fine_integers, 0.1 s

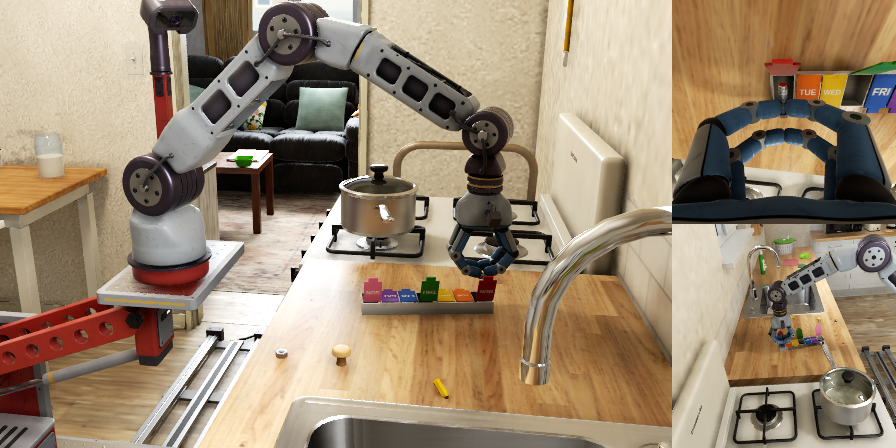R 925 -153 967, 0 -1 -100, -98 -20 0, 2, tips 18 -9 130, 18 9 131, -18 5 132, -18 -6 132. Base. Camera 855 -1312 1417, -15 94 -30, 99 16 0
92500,-15263,96710,24294,-19851,154,240,1841,-941,13020,1842,898,13062,-1842,543,13173,-1842,-582,13159,0,0,0

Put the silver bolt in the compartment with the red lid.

92618,-15350,96410,24197,-19973,220,0,1841,-667,12883,1842,598,12862,-1842,-57,12873,-1842,18,12859,6,-2,0
